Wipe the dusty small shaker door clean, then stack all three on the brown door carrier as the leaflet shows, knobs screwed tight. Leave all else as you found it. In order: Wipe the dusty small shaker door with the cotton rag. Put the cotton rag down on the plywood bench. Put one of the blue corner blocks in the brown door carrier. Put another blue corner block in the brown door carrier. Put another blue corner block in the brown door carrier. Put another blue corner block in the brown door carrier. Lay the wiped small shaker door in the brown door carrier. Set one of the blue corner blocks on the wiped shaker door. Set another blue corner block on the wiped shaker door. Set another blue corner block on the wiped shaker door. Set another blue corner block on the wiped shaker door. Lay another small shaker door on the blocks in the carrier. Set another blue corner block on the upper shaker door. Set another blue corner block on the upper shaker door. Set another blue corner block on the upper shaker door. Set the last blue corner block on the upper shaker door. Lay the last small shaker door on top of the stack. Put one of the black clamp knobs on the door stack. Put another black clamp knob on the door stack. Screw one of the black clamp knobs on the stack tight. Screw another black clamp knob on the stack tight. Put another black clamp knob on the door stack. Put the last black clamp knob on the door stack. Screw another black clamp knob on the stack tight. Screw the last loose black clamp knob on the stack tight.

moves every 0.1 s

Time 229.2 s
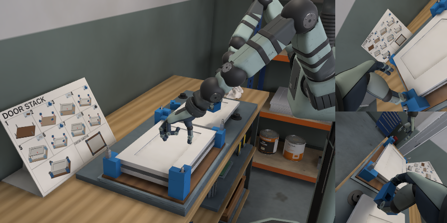C523 R555632577499600500436499423047t513509604i520568605m505568605r492536547e602530632 L512620482500600500596500472062t512499605i520424605m505423606r492467555e588526482

R507490441499483500500e486499470
R507490444500484500500e487501470
R506493455500487501500
R505496468499491501500
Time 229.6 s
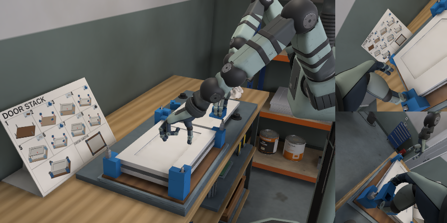C523 R558629555499600500454499411047t513509604i520568605m505568605r492536547e598530619 L512620482500600500596500472062t512499605i520424605m505423606r492467555e588526482

R504498484499495500500
R502499495
hold
hold
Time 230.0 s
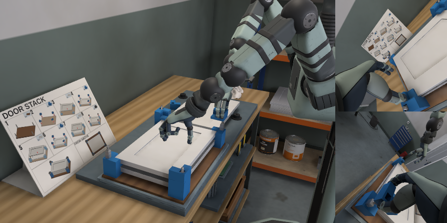C523 R558629552499600499457499410047t513509604i520568605m505568605r492536547e597530616 L512620482500600500596500471062t512499605i520424605m505423606r492467555e588526482

R501499501
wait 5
R501500502
R501500503
hold
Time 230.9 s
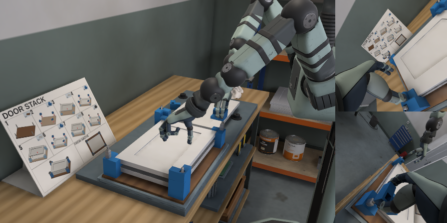C523 R558629552499600499457498410047t513509604i520568605m505568605r492536547e597530616 L512620482500600500596500472062t512499605i520424605m505423606r492467555e588526482

hold
Rt503525495r500501500
R502500501
R502505502
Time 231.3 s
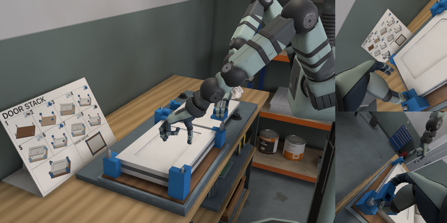C523 R558629553499600499457498410047t514509604i520568606m505568605r492537547e597530616 L512620482500600500596500471062t512499605i520424605m505423606r492467555e588526482

R502512503501500500500
R501516503
R500516501t501524496
R501515500
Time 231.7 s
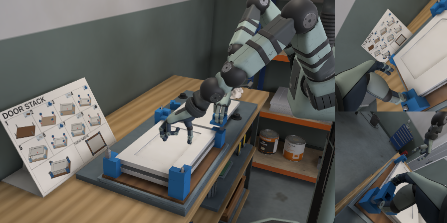C523 R558636553499600500457499410047t514509604i520568606m505568605r492537547e593534615 L512620482500600500596500472062t512499605i520424605m505423606r492467555e588526482

R502513501
R502508502
hold
hold
hold
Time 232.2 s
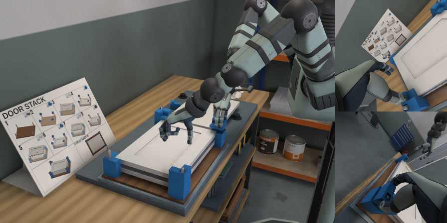C523 R558639553499600500457499410047t514509604i520568606m505568605r492537547e591536615 L512620482500600500596500472062t512499605i520424605m505423606r492467555e588526482

R501508501
R501515501t500518497i499491499m499491498
R501511501t500506500i500497500m500497500
Rt500499500i500501500m501500500
